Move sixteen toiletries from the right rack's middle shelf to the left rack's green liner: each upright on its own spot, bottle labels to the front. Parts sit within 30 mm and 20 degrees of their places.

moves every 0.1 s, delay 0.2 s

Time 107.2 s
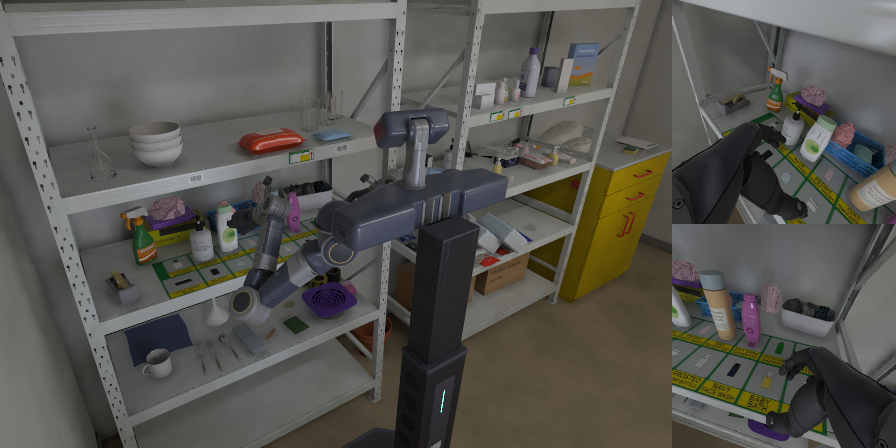C527 R519703659456587476452499587054t515512624i524581625m506581625r490540566l478539560e620696629 L429678598501568574600497502088t515505624i524402626m506402625r490460566l479461560e443695504

R546485475498497500500 L521486470502516501500e516507473
R545486477 L521488470502514500500e516507476
R542487479 L521489471501512500500e515505480
R535489483 L518492475500508500500e511503485
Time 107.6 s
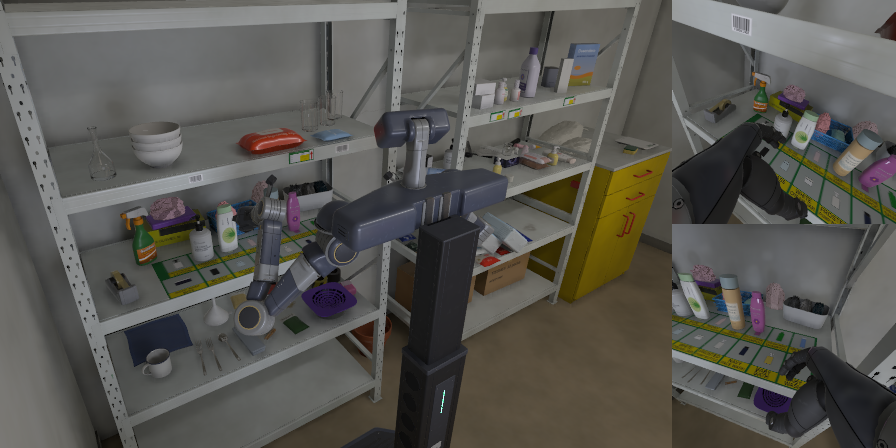C527 R538696646456586473448500586054t515512624i524581625m506581625r490540566l478539560e633699618 L439670585517566573598499478088t515505624i524402626m506402625r490460566l479461560e448696492

R526491487 L514494480500505500500e508501489
R515495493 L508496489500503499500
hold
R501499500
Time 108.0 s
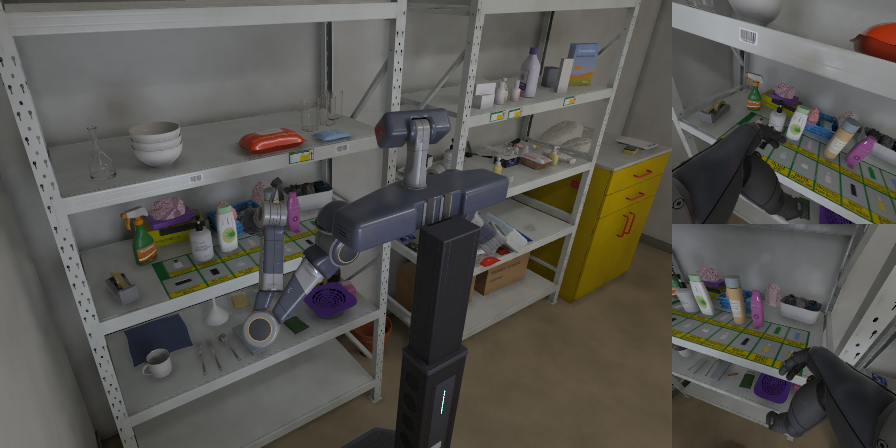C527 R552692639457586473448501585054t515512624i524581625m506581625r490540566l478539560e641700607 L446667575525566571595499468088t515505624i524402626m506402625r490460566l479461560e453698485

hold
hold
hold
hold
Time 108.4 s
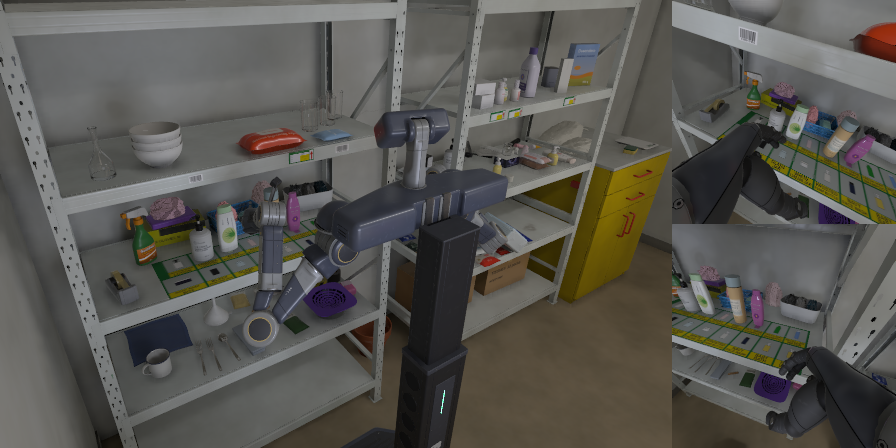C527 R552692639457586472447501585054t515512624i524581625m506581625r490540566l478539560e642700606 L446667575526566571594498467088t515505624i524402626m506402625r490460566l479461560e453698485

B500497500
L501500499 B500493500
B500488500
B499484500
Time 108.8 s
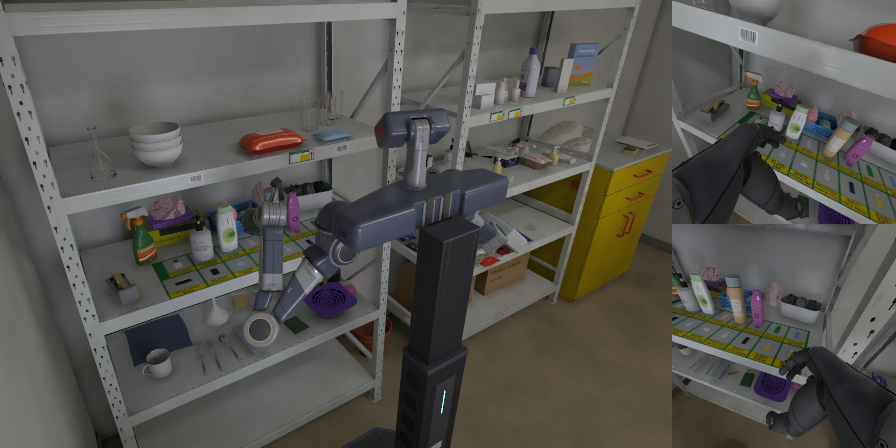C527 R553692639457586472447501585054t515512624i524581625m506581625r490540566l478539560e642700606 L446667575526566571595498467088t515505624i524402626m506402625r490460566l479461560e453698485

B499480500
B499477500
R502500499 B500473500
B499469500
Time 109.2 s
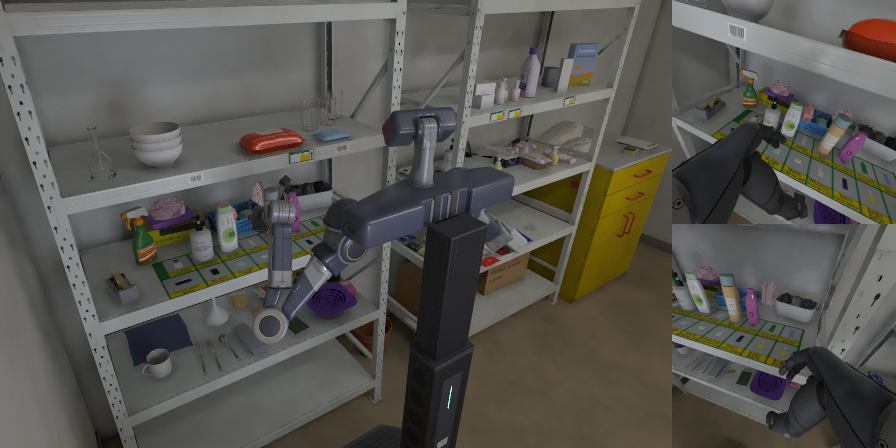C527 R560692644457586472447501585054t515512624i524581625m506581625r490540566l478539560e648700610 L453667579526566571594498467088t515505624i524402626m506402625r490460566l479461560e459698488

B499466500
B499463500
B499459500
B499455500
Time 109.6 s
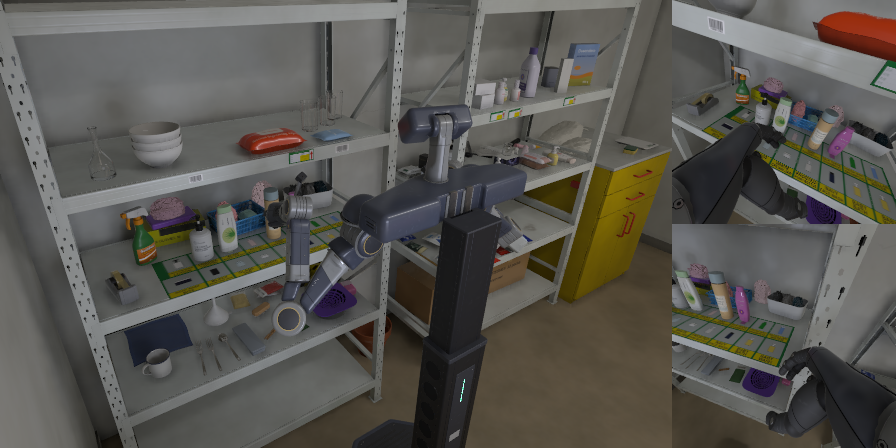C527 R572692651457586472447501585054t515512624i524581625m506581625r490540566l478539560e659700617 L465667586526566571595498467088t515505624i524402626m506402625r490460566l479461560e471698495

B499452500
B499449500
B498447500
B498444499
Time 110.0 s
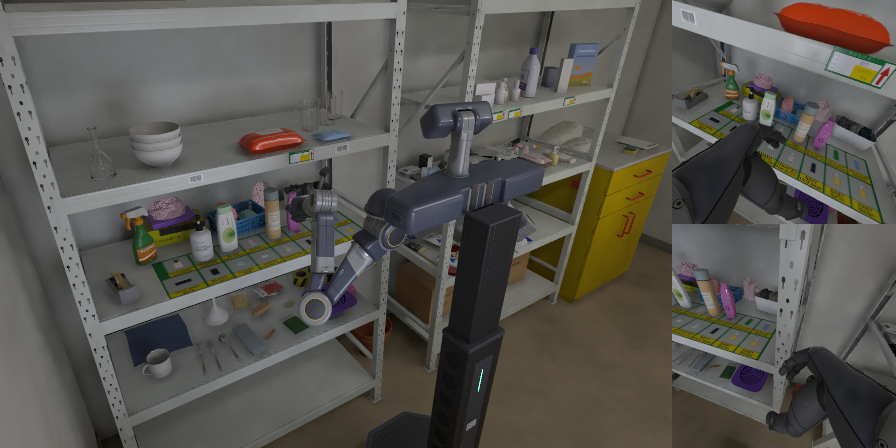C527 R589692661457586472447501585054t515512624i524581625m506581625r490540566l478539560e676700627 L483667597526566571595498467088t515505624i524402626m506402625r490460566l479461560e488698505

B499442499
B499439500
B498437500
B498436500
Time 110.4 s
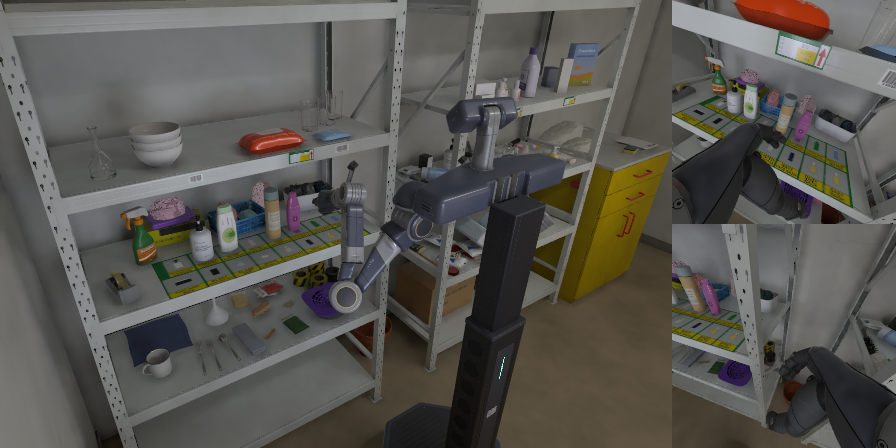C527 R611692674457586472448501585054t515512624i524581625m506581625r490540566l478539560e698700640 L505667610526566571594498467088t515505624i524402626m506402625r490460566l479461560e509698518

B498435500
B498433500
B498431500
B499431500
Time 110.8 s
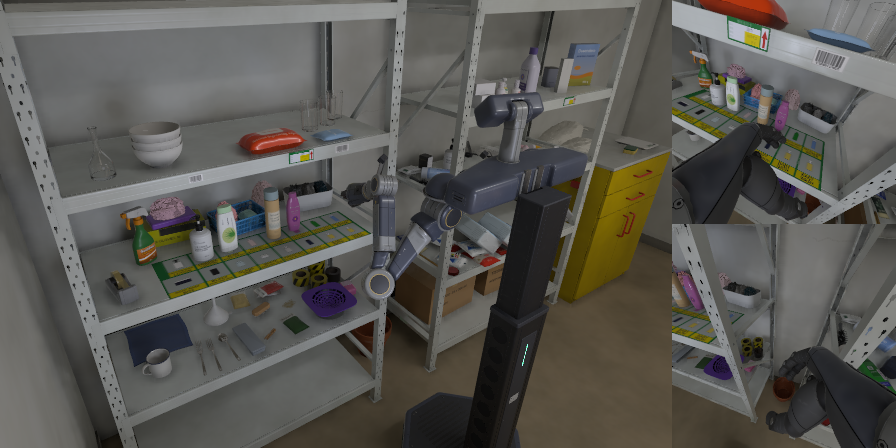C527 R636692690457586472448501585054t515512624i524581625m506581625r490540566l478539560e722700654 L530667625526566571594498467088t515505624i524402626m506402625r490460566l479461560e533698533

B499431500
B498430500
B498429500
B498430500
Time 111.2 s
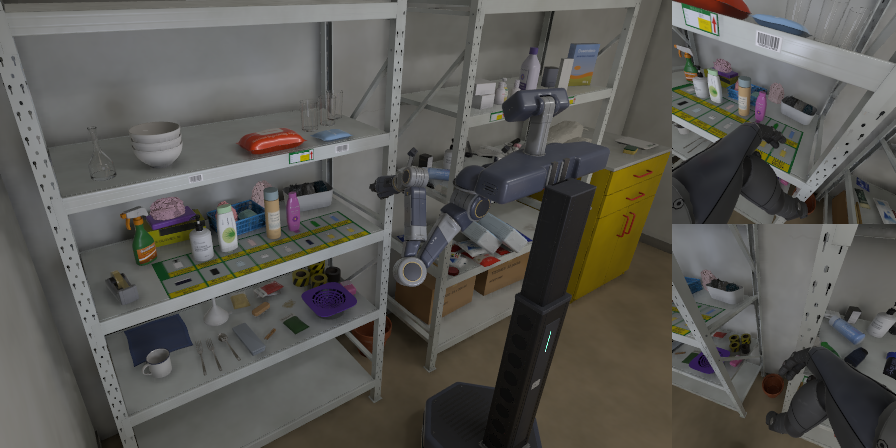C527 R663692706457586472448501585054t515512624i524581625m506581625r490540566l478539560e749700670 L556667642526566571594498467088t515505624i524402626m506402625r490460566l479461560e560698549

B498430500
B498431500
B498432500
B498433499
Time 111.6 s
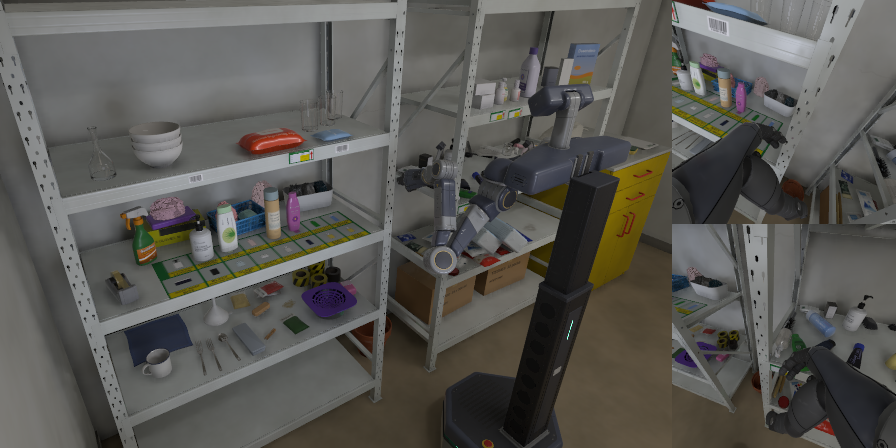C527 R687692720457586472447501585054t515512624i524581625m506581625r490540566l478539560e776700687 L580667656526566571594498467088t515505624i524402626m506402625r490460566l479461560e587698565

B498433499
B499435500
B499437500
B498439500
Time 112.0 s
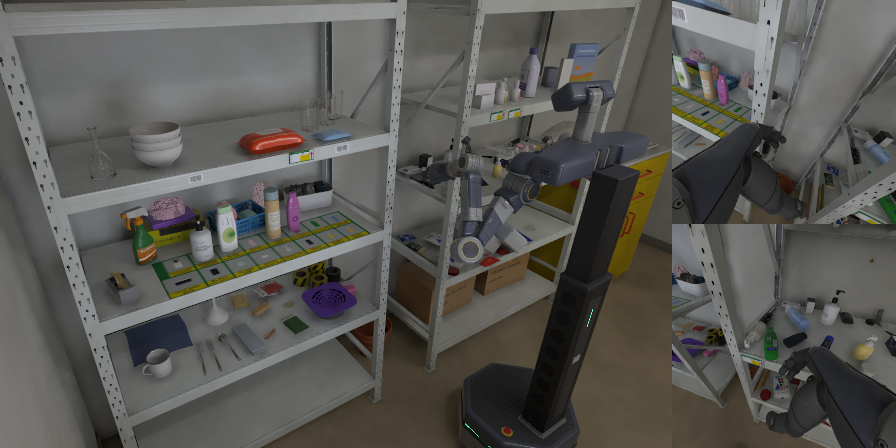C527 R716692738457586472448501585054t515512624i524581625m506581625r490540566l478539560e802700702 L609667673526566571594498467088t515505624i524402626m506402625r490460566l479461560e613698581

B498441500
B499444500
B499446500
B498449500
